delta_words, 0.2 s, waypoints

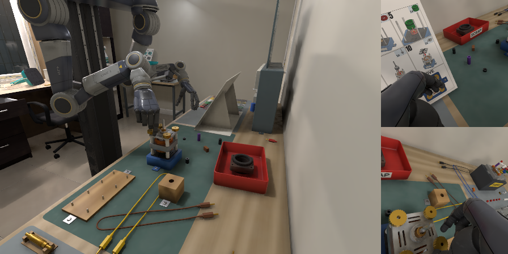R -123 265 597, 0 100 0, 38 0 -93, 21, tips 12 19 125, 15 64 126, 7 45 62, -10 43 55, -22 42 50. L -25 299 1015, -24 90 -35, -82 1 57, 95, tips 15 8 124, 21 -101 126, 4 -102 125, -13 -102 121, -28 -100 105. Base. Camera 1202, 1 39 92, 100 -2 0

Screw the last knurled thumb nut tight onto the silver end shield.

R right 15 down 1 near 26 tipaway 0 open 6t503499499i500510500m499500508r500497508l501497506 L right 1 near 1 ccw 1 open 1t500500500m500500500r500500500l500499500 B500500500
